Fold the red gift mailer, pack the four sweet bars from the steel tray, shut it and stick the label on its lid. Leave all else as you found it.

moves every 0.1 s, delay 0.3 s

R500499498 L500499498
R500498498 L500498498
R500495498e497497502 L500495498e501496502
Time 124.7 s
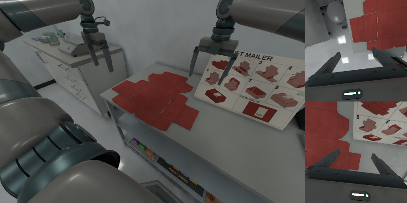C544 R562570363500600500581500442128e596515286 L428569391500600500581500442128e374516327 E536543

R500490499e498493502 L500490499e501491502
R500484499e498487502 L500484499e501485502
R500479498e498482502 L500478499e501480502
R500474498e497477502 L500473498e502475501
R500469498e496474502 L500468498e502471501
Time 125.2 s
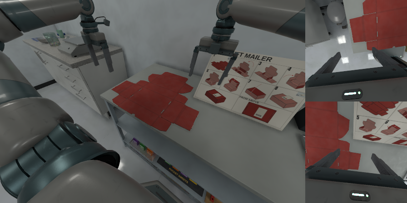C544 R562570363500600500581500442128e596516285 L428569391500600500581500442128e374517327 E536543

R501465499e496471502 L500465498e503468501
R500465499e496470502 L501465498e502468501
R500466499e497470502 L501466499e502468501
R500467498e497470502 L500467499e502468501
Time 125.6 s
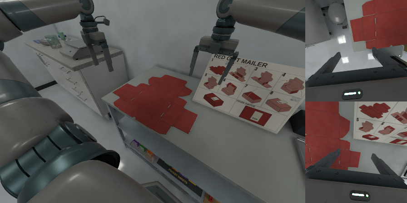C544 R562569363500600500581500442128e596516285 L428568391500600500581500442128e374517326 E536543

R500470498e498472502 L500469499e501470501
R500470498e498472502 L500469498e501470501
R500470498e498472502 L500469498e501470502
R500469498e498471502 L500468498e501469502
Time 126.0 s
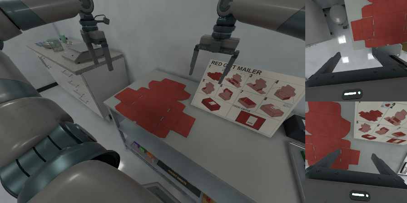C544 R562568363500600500581500442128e596516285 L428567391500600500581500442128e374517326 E536543

R500468498e497471502 L500468498e501469502
R500469498e497472502 L500469498e501470502
R501469499e497472502 L500469498e502470502
R500470499e497472502 L500470498e501471502
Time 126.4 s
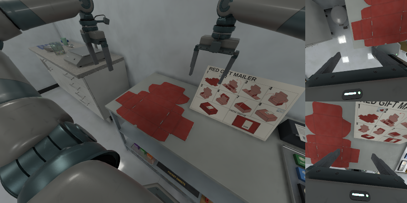C544 R562569363500600500581500442128e596516285 L428567391500600500581500442128e374517326 E536543

R500469499e497472502 L500469499e502470502
R500468498e497472502 L500468499e502470502
R500470498e498473502 L500469498e502470502
R501470498e498472502 L501469498e501470502
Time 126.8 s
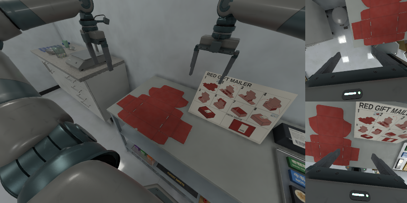C544 R562569363500600500581500442128e596516285 L428567391500600500581500442128e374517326 E536543

R501468498e497471502 L501468498e501469502
R500468498e497471502 L500468498e502469502
R500469498e497472502 L500469498e501470502
R500470498e497472502 L500469498e501470502
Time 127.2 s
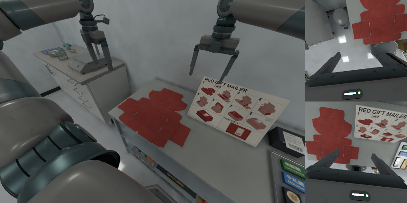C544 R563569363500600500581500442128e596516285 L428567391500600500581500442128e374517326 E536543

R500470498e497472502 L500470498e501470502
R500469498e497472502 L500469498e502470502
R500470498e497473502 L500470498e502470502
R500470498e497473502 L500470498e502471502
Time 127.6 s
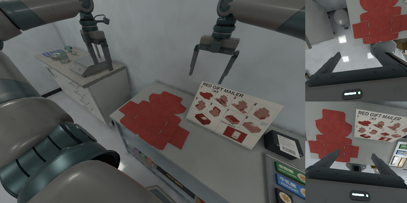C544 R562569363500600500581500442128e596516285 L428567391500600500581500442128e374517326 E536543

R500472498e498474502 L500472498e501472502
R500475498e499475503 L500474498e500474503
R501479498e499478503 L500479498e500477503
R501484498e499484502 L501484498e501483503
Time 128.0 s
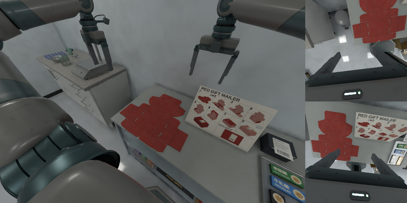C544 R562569363500600500581500442128e596516285 L428567391500600500581500442128e374516326 E536543

R501490498 L501490498
hold
hold
hold
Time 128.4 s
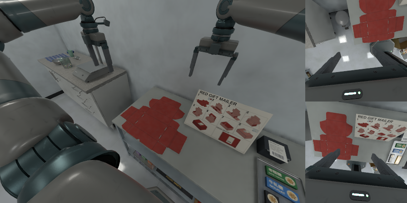C544 R563570363500600500581500442128e597516285 L428569391500600500581500442128e374517326 E536543

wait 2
B500501500
L500498498 B497506500
B493515501
B489526501
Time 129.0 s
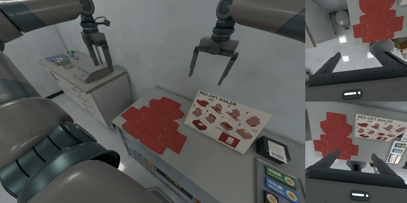C544 R563570363500600500581500442128e597515285 L428569391500600500581500442128e374517326 E536543

B486535501
B483543501
B480549502
B478554502
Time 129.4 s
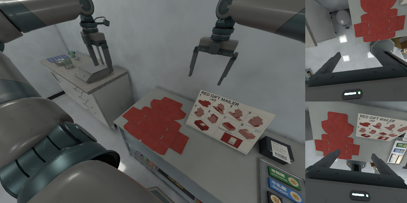C544 R562570363499600500581500442128e594515286 L427568391499600500581500442128e371517327 E536543

B476556502
B476557502
B476556502
B478554502
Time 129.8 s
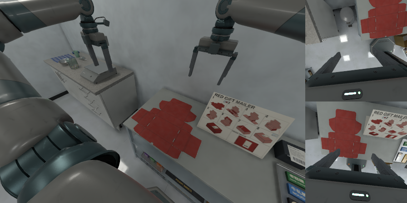C544 R562570363500600500581500442128e596515285 L427569391500600500581500442128e373517326 E536543

B479550502
B482545502
B485537502
B488529501
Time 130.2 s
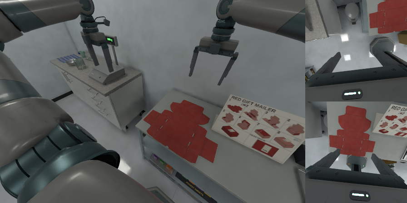C544 R563570363500600500581500442128e597515285 L428569391500600500581500442128e374516326 E536543

B492519501
B496509500
hold
hold
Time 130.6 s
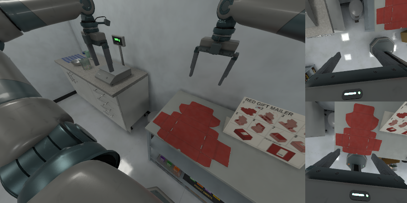C544 R563570363500600499581499442128e598515284 L428569391500600500581500442128e376516326 E536543

hold
hold
hold
hold
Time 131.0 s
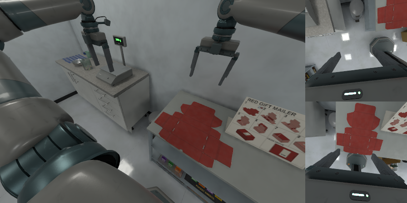C544 R563570363500600500581500442128e597515285 L428568391500600500581500442128e374516326 E536543

hold
hold
hold
hold
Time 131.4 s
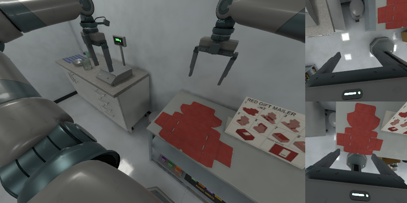C544 R562570363500600500581500442128e597515285 L428569391500600500581500442128e374517326 E536543

hold
hold
hold
hold
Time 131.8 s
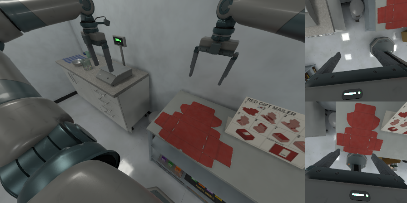C544 R563570363500600500581500442128e596515285 L428569391500600500581500442128e374516326 E536543

E488501
E461502
E428504
E400506
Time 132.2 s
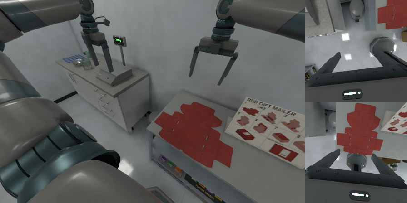C544 R563570363500600500581500442128e597515285 L428569391500600500581500442128e374517326 E536543

E388507
E396507
E424505
hold
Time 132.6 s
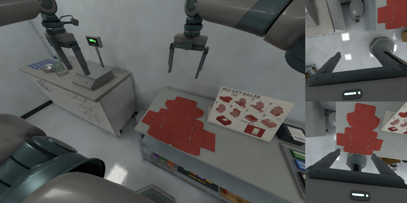C544 R529570374500600500593500463128e581515307 L391568369500600500593500463128e355516294 E522544

hold
hold
hold
hold
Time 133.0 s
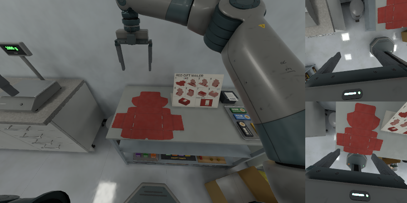C546 R475569375500600500600500499128e547514331 L348568321500600500600500499128e341516237 E501545

hold
hold
R518519498500500500487 L513519508500500500487
R535538497500500500475 L525539518500500501475
R550555497500500499500 L535556526
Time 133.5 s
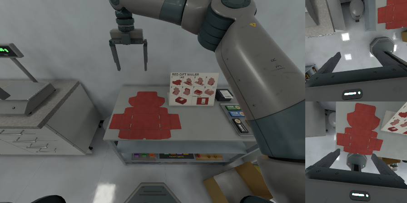C546 R472569375500600500600500501128e545514332 L346568318500600500600500501128e341516234 E500545

R556561497500500500487e558529512 L540561530500500501487
R557563496500500499500e556529508 L541563531501500501500
R556563494500500499487e555530505 L541565530501500501487
R556563493e552531503 L540565529
